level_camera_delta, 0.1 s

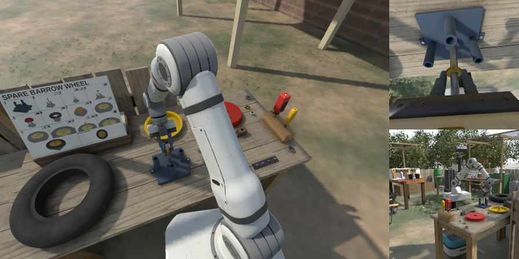R -120 614 424, 18 87 -47, 94 -1 35, 31. Base. Head -7 49. Camera 757, 0 75 66, 100 0 0

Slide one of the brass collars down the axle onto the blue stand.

R500535500500500500496 B500500500
